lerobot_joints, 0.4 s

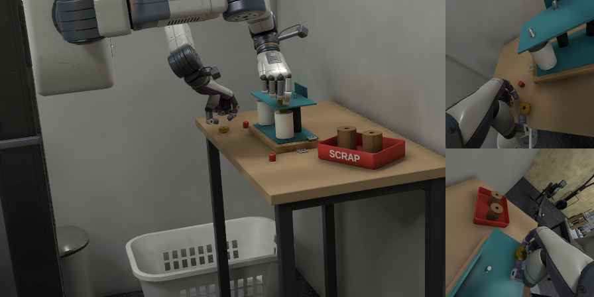R joints 93 3 -111 75 -92 107 -17, 544 -53 113, 0 0 -100, -5 -100 0, 12, tips 17 28 106, 17 65 107, 6 44 63, -10 41 57, -22 41 52. L joints 87 39 -124 127 34 -86 131, 438 177 26, 0 0 -100, -89 -46 0, 22, tips 16 -21 106, 17 -72 108, 6 -44 74, -10 -40 66, -21 -39 60. Torso joints 697. Base. Camera -4 -1795 540, 21 94 -28, 97 -24 -8
{"right_j1.pos": 93.0, "right_j2.pos": 3.3, "right_j3.pos": -110.5, "right_j4.pos": 74.9, "right_j5.pos": -92.1, "right_j6.pos": 106.6, "right_j7.pos": -17.3, "right_grip.pos": 13, "right_thumb_x.pos": 17.1, "right_thumb_y.pos": 27.6, "right_thumb_z.pos": 105.9, "right_index_x.pos": 17.5, "right_index_y.pos": 65.4, "right_index_z.pos": 107.3, "right_middle_x.pos": 6.4, "right_middle_y.pos": 43.9, "right_middle_z.pos": 63.3, "right_ring_x.pos": -9.7, "right_ring_y.pos": 40.8, "right_ring_z.pos": 57.2, "right_little_x.pos": -21.6, "right_little_y.pos": 41.3, "right_little_z.pos": 51.7, "left_j1.pos": 86.9, "left_j2.pos": 38.6, "left_j3.pos": -124.2, "left_j4.pos": 126.8, "left_j5.pos": 33.8, "left_j6.pos": -86.3, "left_j7.pos": 131.1, "left_grip.pos": 23, "left_thumb_x.pos": 16.3, "left_thumb_y.pos": -21.3, "left_thumb_z.pos": 106.1, "left_index_x.pos": 16.8, "left_index_y.pos": -72.0, "left_index_z.pos": 107.9, "left_middle_x.pos": 6.1, "left_middle_y.pos": -43.8, "left_middle_z.pos": 74.5, "left_ring_x.pos": -9.8, "left_ring_y.pos": -40.2, "left_ring_z.pos": 65.8, "left_little_x.pos": -21.3, "left_little_y.pos": -38.9, "left_little_z.pos": 59.5, "t1.pos": 696.9, "forward.pos": 0.0, "left.pos": 0.0, "turn_left.pos": 0.0}

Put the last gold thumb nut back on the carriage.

{"right_j1.pos": 89.8, "right_j2.pos": 0.0, "right_j3.pos": -109.6, "right_j4.pos": 51.7, "right_j5.pos": -67.5, "right_j6.pos": 110.3, "right_j7.pos": 16.0, "right_grip.pos": 0, "right_thumb_x.pos": 17.8, "right_thumb_y.pos": 33.5, "right_thumb_z.pos": 103.1, "right_index_x.pos": 19.4, "right_index_y.pos": 57.8, "right_index_z.pos": 103.6, "right_middle_x.pos": 6.4, "right_middle_y.pos": 44.9, "right_middle_z.pos": 62.3, "right_ring_x.pos": -9.7, "right_ring_y.pos": 41.8, "right_ring_z.pos": 56.2, "right_little_x.pos": -21.3, "right_little_y.pos": 41.5, "right_little_z.pos": 51.3, "left_j1.pos": 87.0, "left_j2.pos": 38.6, "left_j3.pos": -124.2, "left_j4.pos": 126.9, "left_j5.pos": 33.9, "left_j6.pos": -86.5, "left_j7.pos": 131.1, "left_grip.pos": 23, "left_thumb_x.pos": 16.2, "left_thumb_y.pos": -21.3, "left_thumb_z.pos": 106.0, "left_index_x.pos": 16.8, "left_index_y.pos": -72.1, "left_index_z.pos": 108.0, "left_middle_x.pos": 6.1, "left_middle_y.pos": -43.8, "left_middle_z.pos": 74.8, "left_ring_x.pos": -9.8, "left_ring_y.pos": -40.2, "left_ring_z.pos": 66.3, "left_little_x.pos": -21.0, "left_little_y.pos": -39.0, "left_little_z.pos": 59.9, "t1.pos": 696.0, "forward.pos": -0.1, "left.pos": 0.0, "turn_left.pos": 0.0}
